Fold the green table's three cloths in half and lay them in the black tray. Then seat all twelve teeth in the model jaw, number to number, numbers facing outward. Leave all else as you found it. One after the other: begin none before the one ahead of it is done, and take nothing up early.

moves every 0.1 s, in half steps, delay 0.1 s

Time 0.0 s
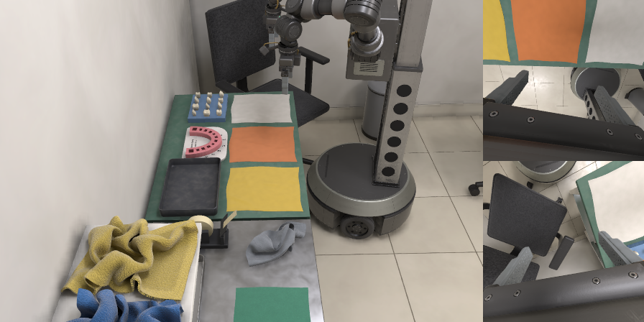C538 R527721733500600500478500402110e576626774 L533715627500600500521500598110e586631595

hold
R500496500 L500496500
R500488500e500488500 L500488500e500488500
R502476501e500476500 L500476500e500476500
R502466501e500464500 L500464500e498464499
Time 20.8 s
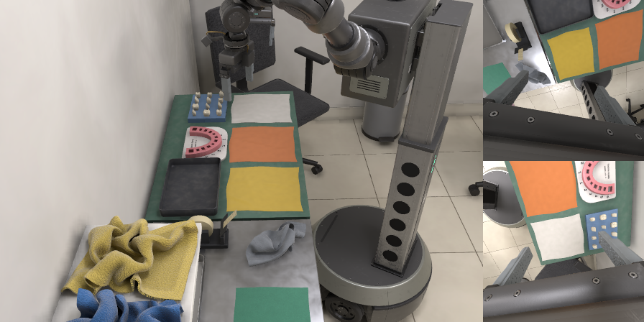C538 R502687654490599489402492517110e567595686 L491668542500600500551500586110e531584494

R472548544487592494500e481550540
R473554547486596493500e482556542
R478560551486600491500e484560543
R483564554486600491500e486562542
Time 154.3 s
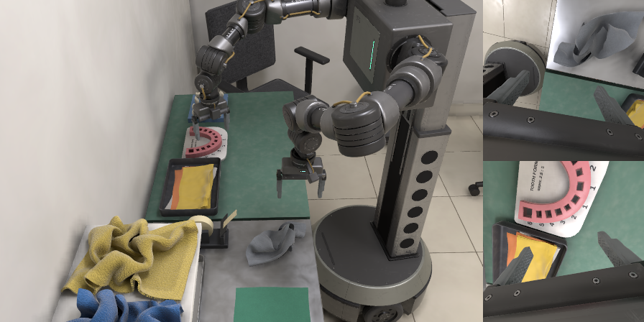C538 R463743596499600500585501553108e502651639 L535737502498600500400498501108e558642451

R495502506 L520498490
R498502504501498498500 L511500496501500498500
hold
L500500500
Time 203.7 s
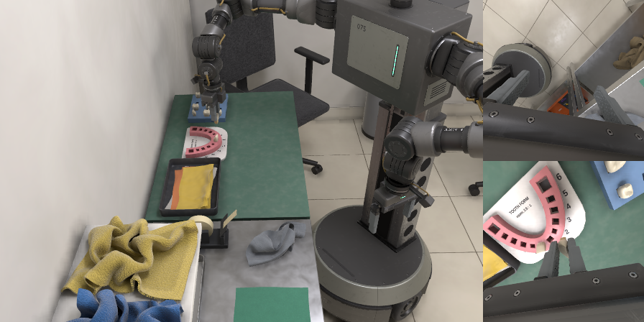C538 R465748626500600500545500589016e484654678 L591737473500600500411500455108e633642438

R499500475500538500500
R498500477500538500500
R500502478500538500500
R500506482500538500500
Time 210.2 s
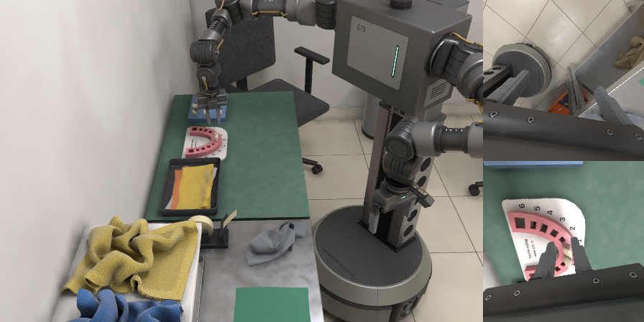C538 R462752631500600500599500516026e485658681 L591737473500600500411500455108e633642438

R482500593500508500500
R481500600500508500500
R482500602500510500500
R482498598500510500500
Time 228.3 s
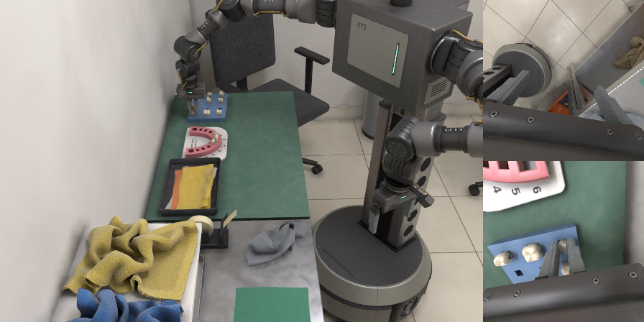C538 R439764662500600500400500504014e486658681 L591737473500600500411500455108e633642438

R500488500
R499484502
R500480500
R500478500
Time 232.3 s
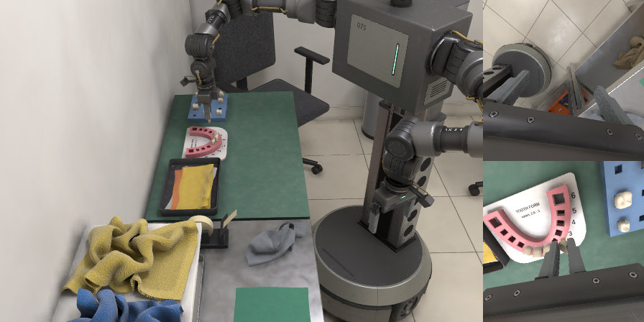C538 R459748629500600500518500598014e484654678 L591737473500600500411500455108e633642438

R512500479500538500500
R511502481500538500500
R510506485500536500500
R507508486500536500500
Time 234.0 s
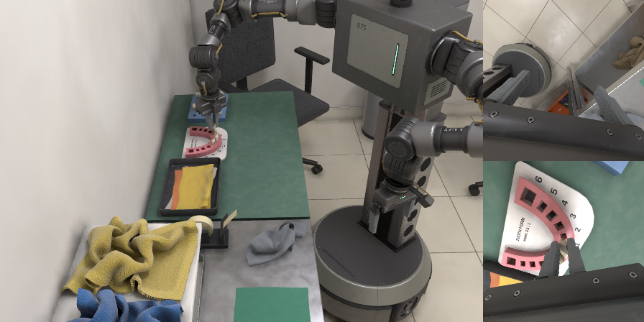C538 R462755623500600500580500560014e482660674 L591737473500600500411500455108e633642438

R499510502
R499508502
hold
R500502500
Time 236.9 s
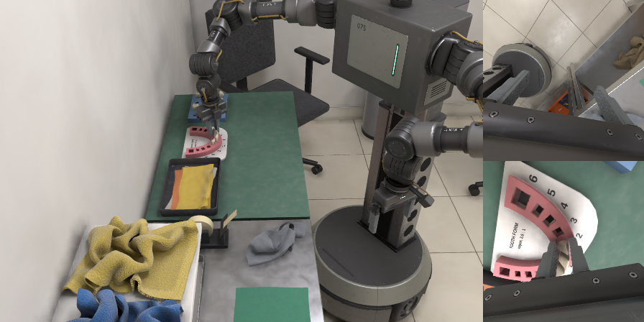C538 R462762624500600500581500559024e482662672 L591737473500600500411500455108e633642438

R501476498
R502468501
R500460500
R500460500
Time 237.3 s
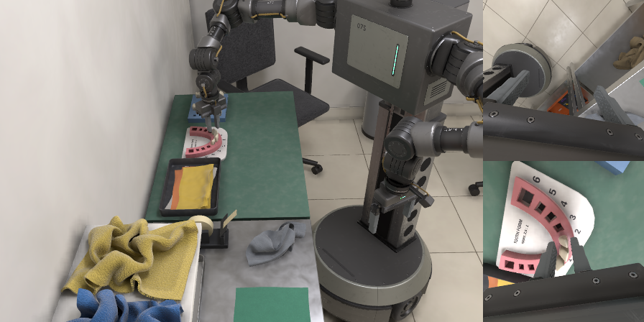C538 R462755624500600500581500559024e482659674 L591737473500600500411500455108e633642438

R500474500
hold
hold
hold
R501500507500506500500
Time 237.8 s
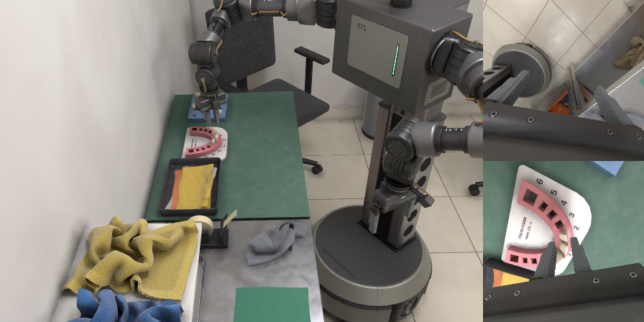C538 R462752624500600500581500559024e482658674 L591737473500600500411500455108e633642438

R503500517500512500500
R504500533500516500500
R504500546500518500500
R505500560500516500500
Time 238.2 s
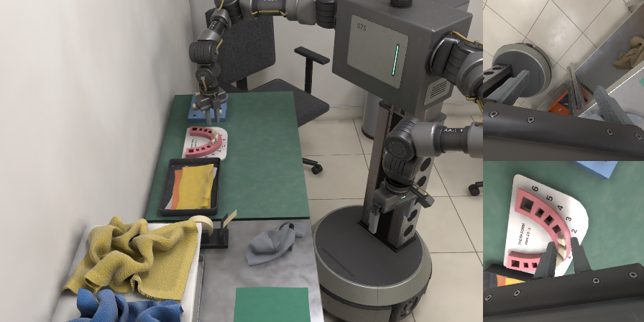C538 R462752629500600500586500552024e485657680 L591737473500600500411500455108e633642438

R506500571500516500503
R506498580500516500500
R507498588500516500500
R507500596500516500500
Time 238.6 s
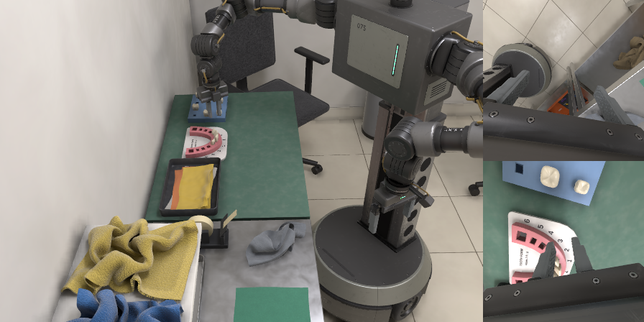C538 R463752644500600500591500541027e492656692 L591737473500600500411500455108e633642438

R508500599500516500500
R509500602500516500500
R508500599500516500500
R509500597500518500503
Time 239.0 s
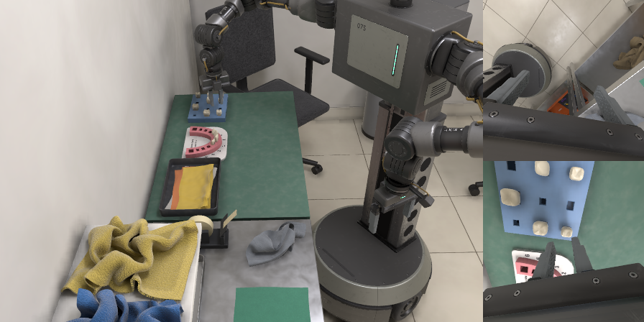C538 R464752665500600500595500530027e503654705 L591737473500600500411500455108e633642438

R508498595502518501500
R507498588502516501500
R506500580500516500500
R506500571500516500500
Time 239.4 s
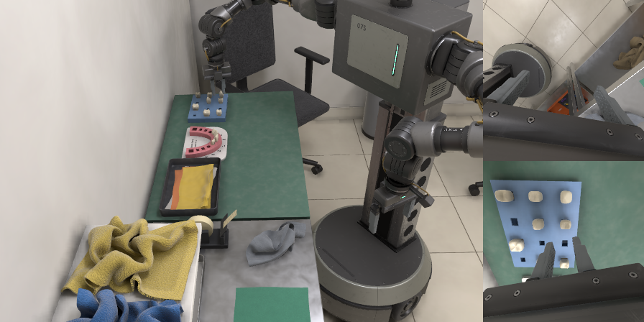C538 R466752685500600500598500518030e512652713 L591737473500600500411500455108e633642438

R505500558500516500500
R504504542500516500500
R503508530500516500500
R501510516502516501500
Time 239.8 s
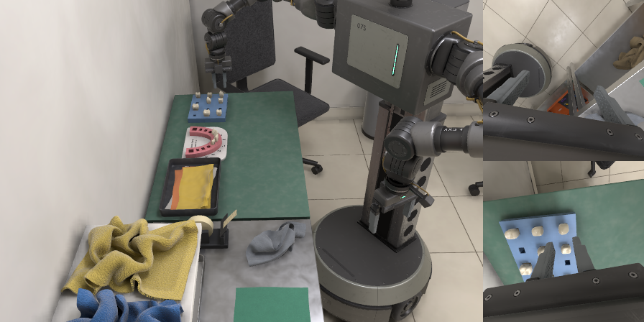C538 R467752696500600500600500506030e515652716 L591737473500600500411500455108e633642438

R500512504502516501500
R500510500500510500500
R498508499500506500500
hold
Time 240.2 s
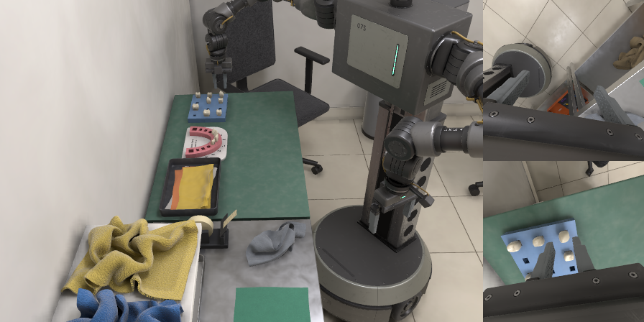C538 R467755698500600500600500496030e514652715 L591737473500600500411500455108e633642438

hold
hold
R503510499
R503520499
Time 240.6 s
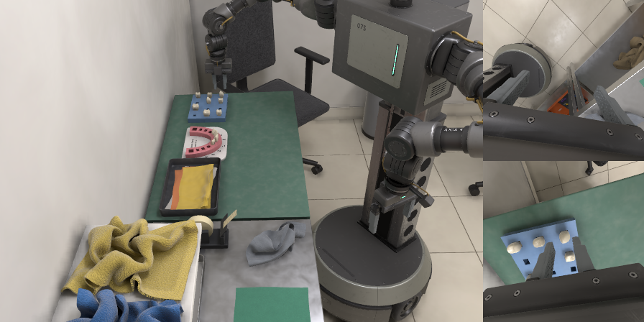C538 R467756697500600501600500496030e514652715 L591737473500600500411500455108e633642438

R502524501
R502522501
R502520501
R502516501
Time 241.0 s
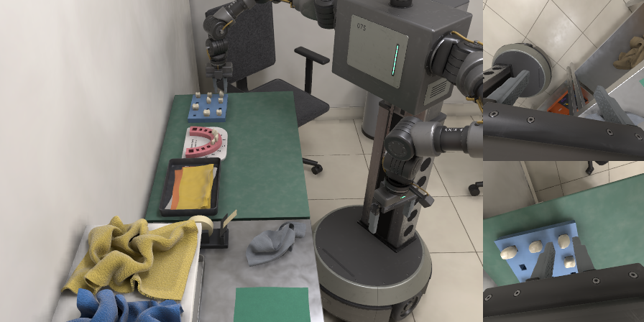C538 R467761697500600501600500496030e512653714 L591737473500600500411500455108e633642438

R502514501
R500514500
R500510500
R502506501
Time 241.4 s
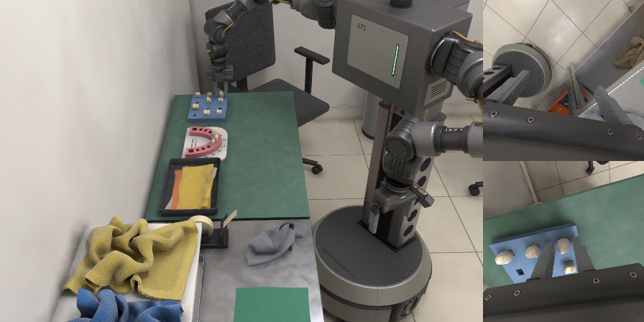C538 R467763697500600500600500496030e511654713 L591737473500600500411500455108e633642438

hold
hold
R501500498498500499492
hold
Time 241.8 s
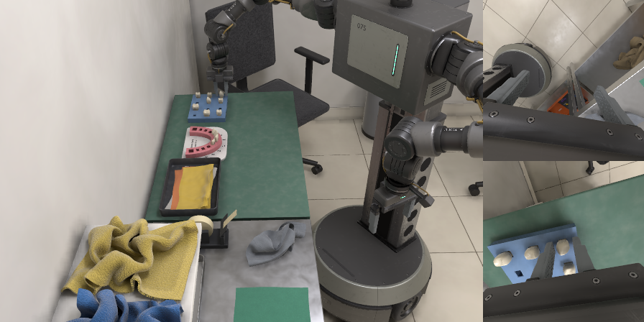C538 R467764697500600500600500496030e511654713 L591737473500600500411500455108e633642438

hold
hold
R500500500500500500478
hold
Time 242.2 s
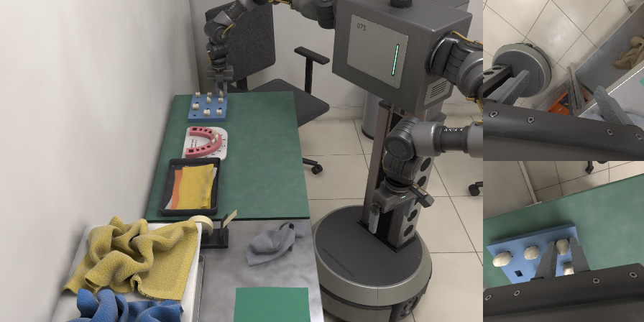C538 R467764697501600500600499496019e511654713 L591737473500600500411500455108e633642438

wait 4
R500496500
R500492500
R500488500
R500486500
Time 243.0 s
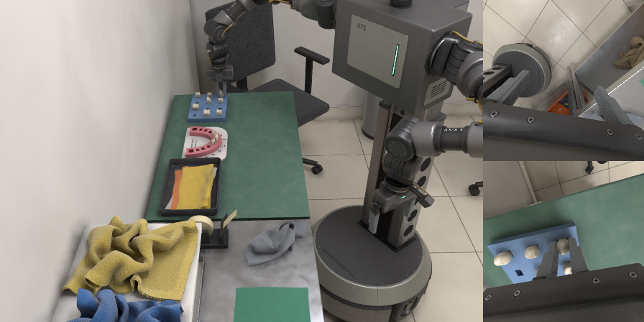C538 R467763697501600500600499496018e512654713 L591737473500600500411500455108e633642438

R500480500
R500476500
R500472500
R500470500
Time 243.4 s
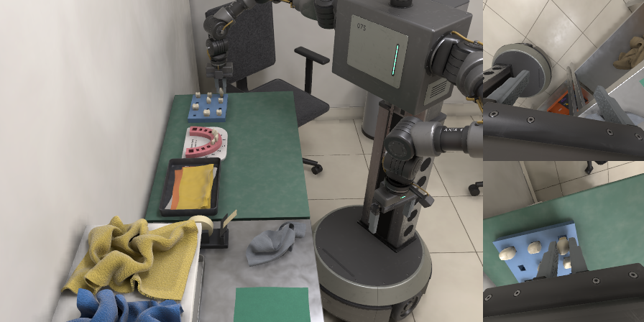C538 R467758697501600500600499496018e514652715 L591737473500600500411500455108e633642438

R500466500
R500464500
R500464500e517500510 Le498500499
R502468501
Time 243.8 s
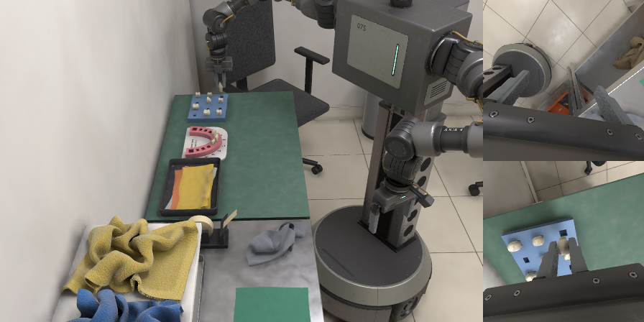C538 R467751698500600500600500496018e517651717 L591737473500600500411500455108e633642438

R500480500
hold
hold
hold
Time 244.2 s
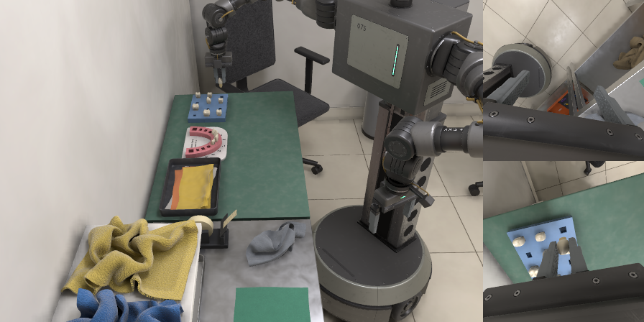C538 R467748698501600500600499496018e517651717 L591737473500600500411500455108e633642438

R499500493500484500500
R500500487499468502500
R499500479499462502500
R497500470500462500500
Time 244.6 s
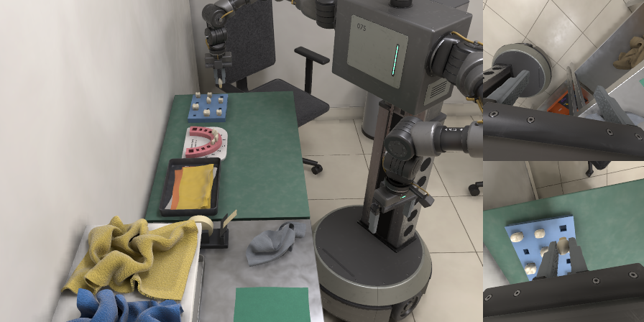C538 R467748696500600500599500510018e517651717 L591737473500600500411500455108e633642438

R496500458500462500500
R494500448500462500500
R493498441500460500500
R493498437500462500500
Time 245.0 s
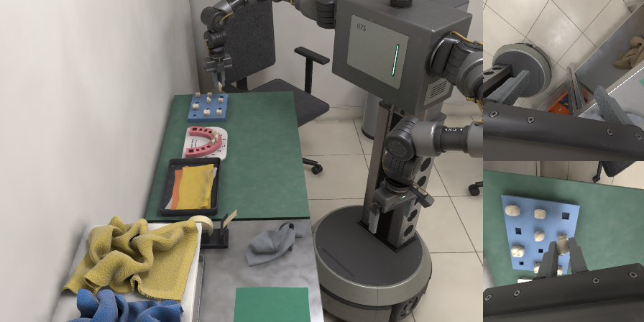C538 R466748686500600500593500538018e512652713 L591737473500600500411500455108e633642438

R493500430500462500500
R492500423500462500500
R491500418500462500500
R490500413500462500500
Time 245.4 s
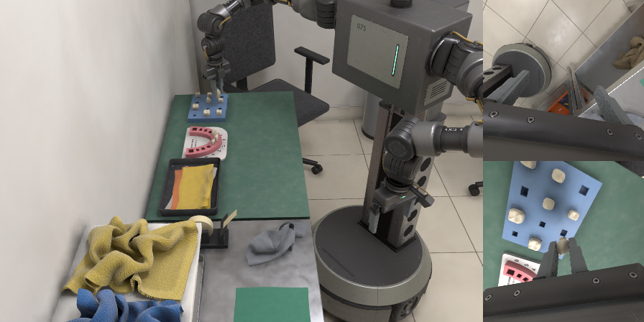C538 R465748671500600500578500562018e504654707 L591737473500600500411500455108e633642438

R491500412500462500500e449504449
R489500411500462500500e451500445
R489498408500462500500e452502442
R490498409500462500500e452504437
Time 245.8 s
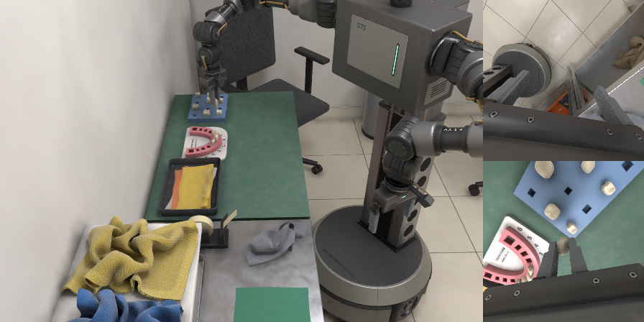C538 R463748652500600500558500582018e494655695 L591737473500600500411500455108e633642438

R491500412500464500500
R491500412498464499500
R490500413498462499500
R491500416499462502500
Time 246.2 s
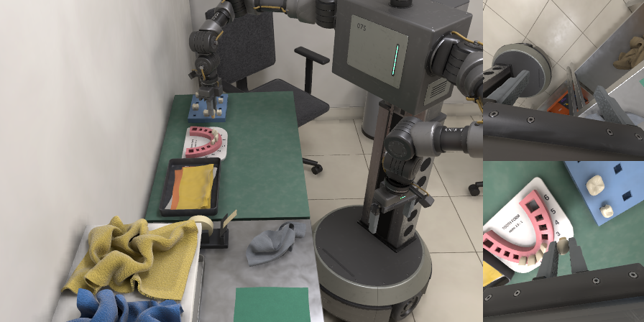C538 R461748633501600500533500594018e485656681 L591737473500600500411500455108e633642438

R491500422499462502500
R492498428500462500500
R492498434500462500500
R494500439500462500500
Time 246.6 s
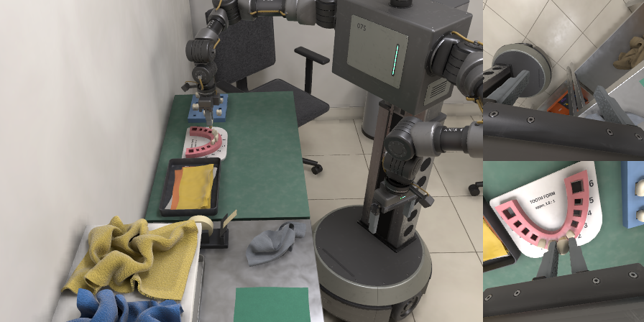C538 R459748617500600500505500600018e480656667 L591737473500600500411500455108e633642438

R495502446500462500500
R497504456499462502500
R497508465499462502500
R496514476500462500500e495498473
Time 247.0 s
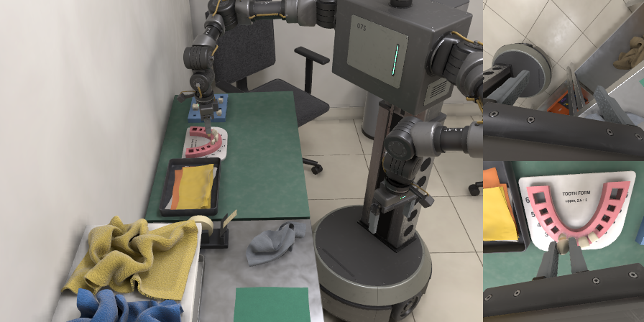C538 R458748606500600500477500597018e477657658 L591737473500600500411500455108e633642438

R498518486500462500500
R499520493498464499500
R500520500500466500500
R502518501500470500500
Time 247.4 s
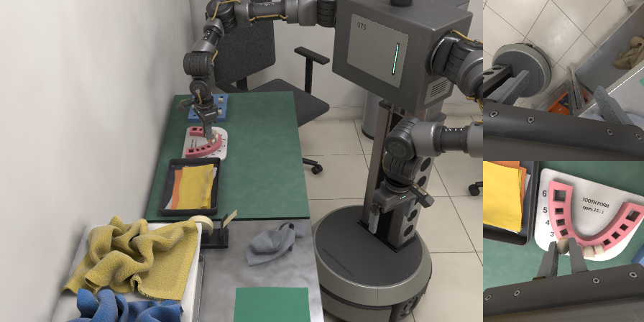C538 R458752603500600500451500587018e477658655 L591737473500600500411500455108e633642438

R502512501500482500500
R500508500
hold
R500502500
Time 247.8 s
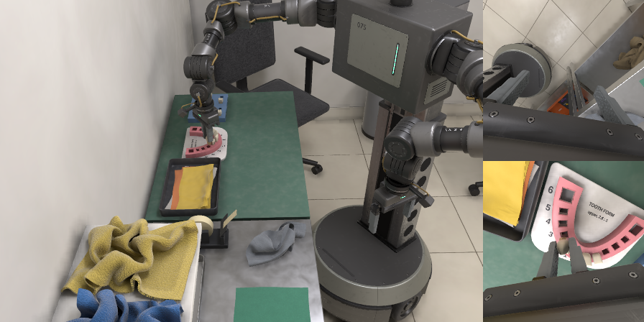C538 R458755603500600500442500581018e477659654 L591737473500600500411500455108e633642438

hold
hold
R497504501
R495508502
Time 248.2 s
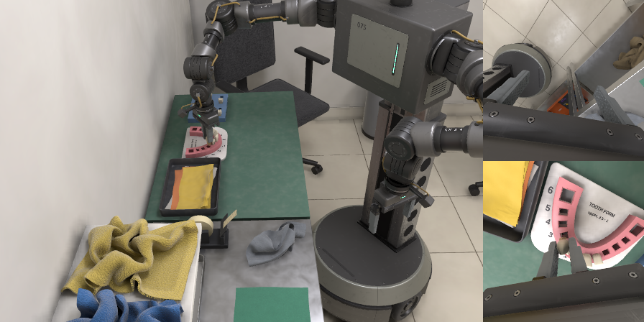C538 R458755603500600500442500581018e477659654 L591737473500600500411500455108e633642438

R497510501
R500508500
R500504500
hold
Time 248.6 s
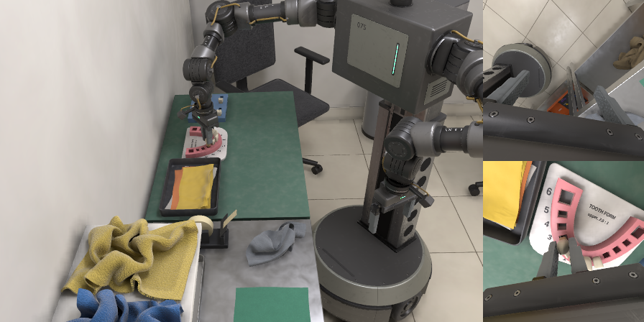C538 R457757603500600500442500581018e477660654 L591737473500600500411500455108e633642438

hold
R500502500
R500504500
R500508500
R500508500
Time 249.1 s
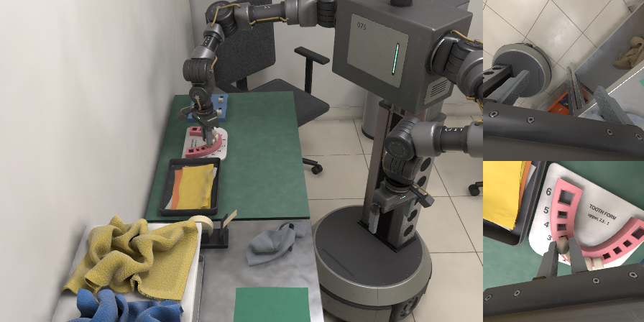C538 R457758603500600500442500581018e477660653 L591737473500600500411500455108e633642438

R500508500
R500508500
R502510501
R502510501
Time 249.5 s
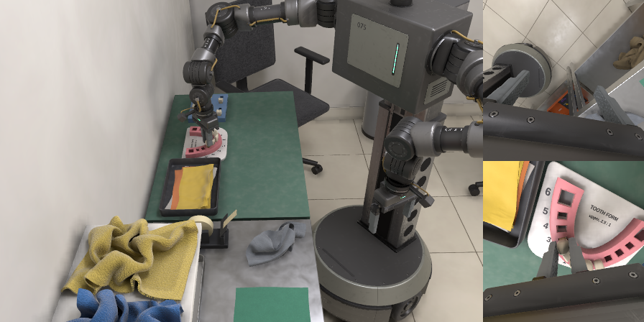C538 R457760604500600500442500581018e477661653 L591737473500600500411500455108e633642438

R500508500
R500508500
R500510500
R500510500
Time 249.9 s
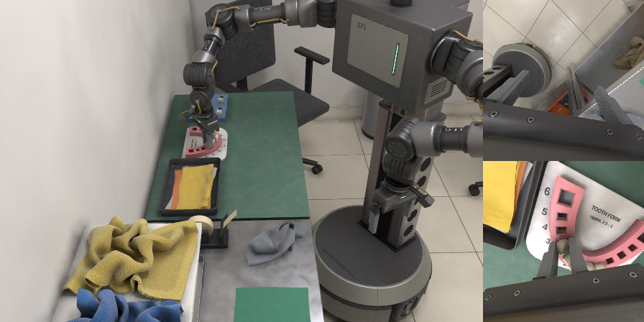C538 R457762604500600500442500581018e477663652 L591737473500600500411500455108e633642438

R500508500
R500500500
hold
hold
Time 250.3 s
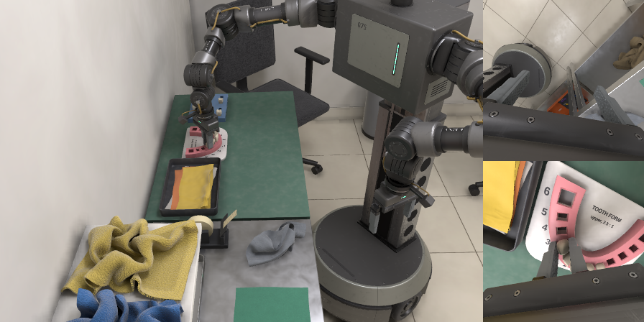C538 R457762604500600500442500581018e477663652 L591737473500600500411500455108e633642438

hold
hold
hold
R500500500500500500510
R500498500
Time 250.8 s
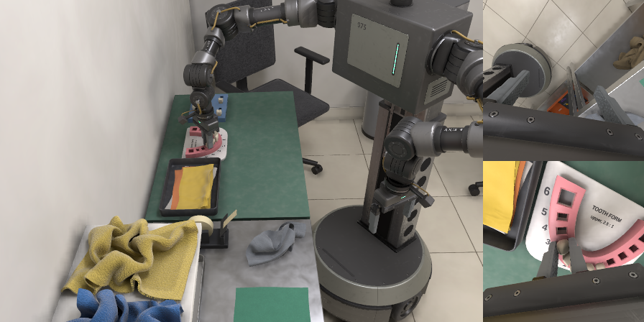C538 R457762604500600500442500581018e477663652 L591737473500600500411500455108e633642438

R500492500
R500486500
R500476500
R500468500
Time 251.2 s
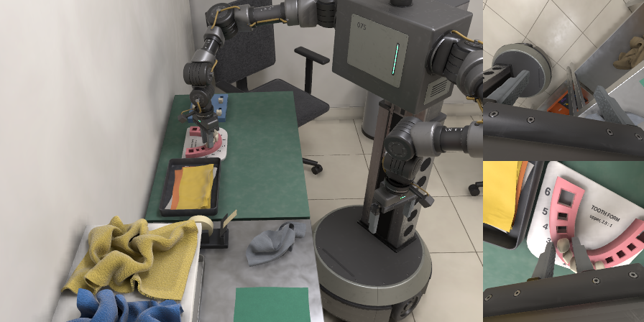C538 R457759604500600500442500581028e477661653 L591737473500600500411500455108e633642438

R500460500
R500460500
R502474501
hold
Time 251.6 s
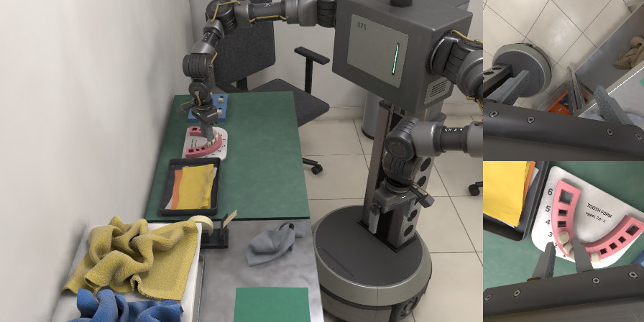C538 R457752604500600500442500581028e477657655 L591737473500600500411500455108e633642438

hold
hold
R499500506502492501500
R499500517502484501500
R499500530500480500500
